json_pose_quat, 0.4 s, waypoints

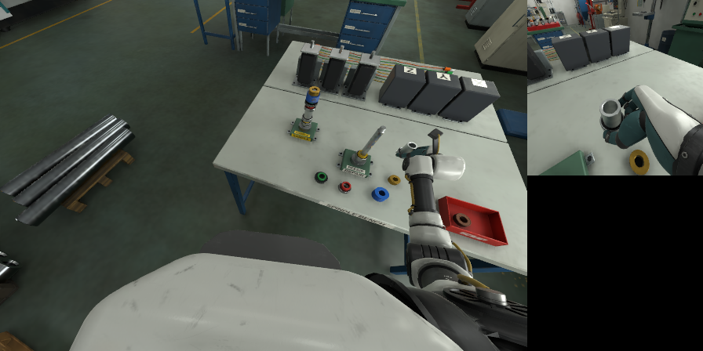R 575 -532 107, 57 30 -77, 47 -88 0, 29, tips 15 16 124, 15 75 125, 6 45 63, -10 42 57, -22 42 51. Base. Camera 58 2 693, 50 6 -86, 11 -99 0
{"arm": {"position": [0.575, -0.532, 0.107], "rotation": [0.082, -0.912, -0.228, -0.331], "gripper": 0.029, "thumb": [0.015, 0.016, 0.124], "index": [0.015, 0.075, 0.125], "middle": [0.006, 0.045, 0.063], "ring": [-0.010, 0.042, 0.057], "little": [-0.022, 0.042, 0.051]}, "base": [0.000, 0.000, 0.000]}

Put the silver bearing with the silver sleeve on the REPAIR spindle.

{"arm": {"position": [0.574, -0.488, 0.202], "rotation": [0.108, -0.890, -0.302, -0.324], "gripper": 0.013, "thumb": [0.017, 0.042, 0.118], "index": [0.018, 0.051, 0.119], "ring": [-0.010, 0.042, 0.056], "little": [-0.021, 0.042, 0.051]}}
